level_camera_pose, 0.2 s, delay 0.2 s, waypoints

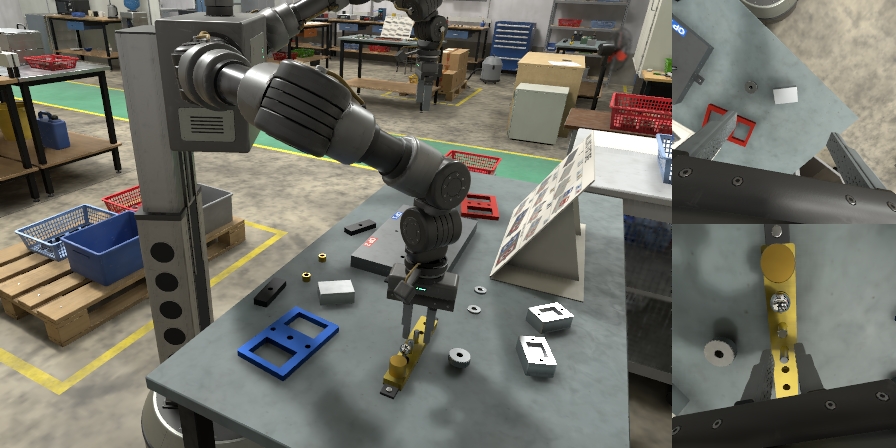R 158 538 680, 0 100 0, -95 0 31, 26. L 271 298 1472, 0 100 0, 0 0 100, 110. Base. Camera 1422, 1 44 90, 100 -3 0
R540634420500600500405500531026 L568574618500600500500500600110 B500500500

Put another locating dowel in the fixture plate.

R539634420500600500405500531001 B500500501
